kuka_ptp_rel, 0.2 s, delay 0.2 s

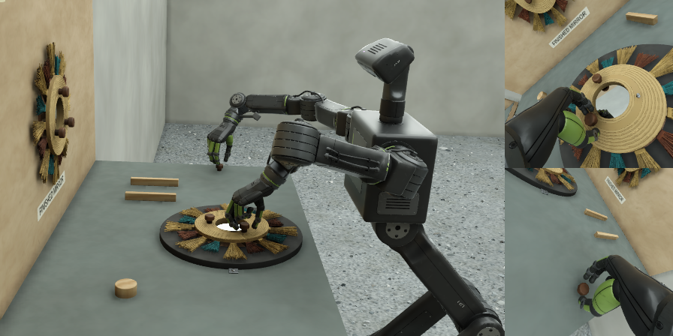R joints 89 74 -98 48 132 -74 -80, 458 -587 882, 0 0 -100, 70 71 0, 34, tips 14 22 124, 24 71 125, 7 71 125, -10 41 66, -21 39 59. L joints 111 24 -114 129 59 -78 114, 399 51 903, -1 -1 -100, -100 -4 1, 34, tips 15 -22 124, 24 -71 125, 7 -71 125, -10 -41 66, -22 -39 60. Torso joints 358. Base. Camera 508 1628 1580, -7 -95 -31, -100 6 6

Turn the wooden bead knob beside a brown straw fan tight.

R: PTP_REL {A1 0.11, A2 0.11, A3 -0.01, A4 0.27, A5 -0.13, A6 0.06, A7 0.17}
R: GRIP(33.6)
L: PTP_REL {A1 -1.71, A2 -3.69, A3 1.79, A4 -5.68, A5 7.10, A6 -6.65, A7 10.80}
L: GRIP(34.3)
